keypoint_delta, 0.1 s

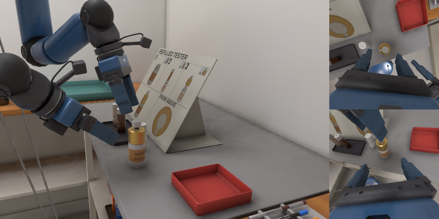R -144 231 592, 55 65 52, 69 0 -73, 92. L -85 190 672, 32 94 -7, -9 -4 -99, 67. Base. Camera 351, 0 29 96, 100 -2 0

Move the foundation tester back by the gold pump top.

R499477497486517490486518490 L490499506500496494524493490 B500500500
